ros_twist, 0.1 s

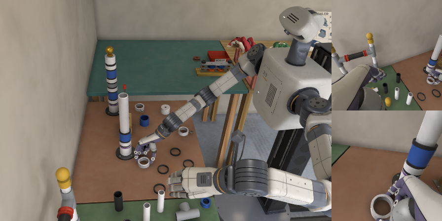R 656 0 20, 18 44 -88, 93 -37 1, 31, tips 15 15 124, 14 79 125, 6 44 67, -9 40 60, -21 40 54. L 576 415 368, -10 -52 -85, -98 20 -1, 96, tips 15 12 123, 21 -106 124, 4 -106 125, -13 -107 122, -28 -104 102. Camera 783 916 1015, -18 -78 -61, -98 19 5

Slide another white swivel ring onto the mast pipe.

right_twist: {linear: {x: -0.001, y: 0.000, z: 0.085}, angular: {x: -0.04, y: 0.02, z: 0.04}}
right_gripper: {position: 0.016}
right_thumb: {thumb_x: 0.000, thumb_y: 0.000, thumb_z: 0.000}
right_index: {index_x: 0.000, index_y: 0.000, index_z: 0.000}
right_middle: {middle_x: 0.000, middle_y: 0.005, middle_z: -0.009}
right_ring: {ring_x: 0.000, ring_y: 0.000, ring_z: 0.000}
right_little: {little_x: -0.002, little_y: 0.007, little_z: -0.010}
left_twist: {linear: {x: 0.000, y: 0.000, z: 0.000}, angular: {x: 0.00, y: 0.00, z: 0.00}}
left_gripper: {position: 0.096}
left_thumb: {thumb_x: 0.000, thumb_y: 0.000, thumb_z: 0.000}
left_index: {index_x: 0.000, index_y: 0.000, index_z: 0.000}
left_middle: {middle_x: 0.000, middle_y: 0.000, middle_z: 0.000}
left_ring: {ring_x: 0.000, ring_y: 0.000, ring_z: 0.000}
left_little: {little_x: 0.000, little_y: 0.000, little_z: 0.000}
